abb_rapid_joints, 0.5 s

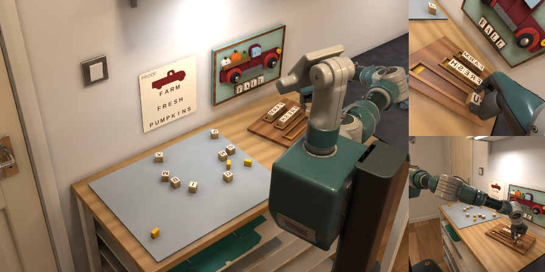R joints 83 93 -107 62 125 -43 -47, 388 -683 62, -9 -2 -100, 100 -1 -9, 11, tips 16 27 124, 16 63 126, 7 45 63, -10 43 56, -22 41 51. Torso joints 685. Base. Camera -325 937 1220, 48 -64 -60, -80 -61 0
MoveAbsJ [83.2,93.1,-107.3,62.0,125.4,-43.2,-46.5], vmax, fine, tool0;
g_MoveTo 11.4;
Set_thumb [15.6,27.4,123.9];
Set_index [15.7,63.1,125.6];
Set_middle [6.7,44.6,62.9];
Set_ring [-10.0,43.0,56.0];
Set_little [-21.7,41.5,51.1];
Set_torso [685.4];
Set_base [0.0,0.0,0.0];

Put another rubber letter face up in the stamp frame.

MoveAbsJ [82.3,92.1,-108.7,59.9,129.9,-41.4,-49.2], vmax, fine, tool0;
g_MoveTo 0.0;
Set_thumb [17.0,41.2,120.0];
Set_index [17.2,49.6,121.2];
Set_middle [6.7,44.7,62.8];
Set_ring [-10.2,43.2,55.7];
Set_little [-21.1,40.8,51.2];
Set_base [0.1,0.0,0.0];
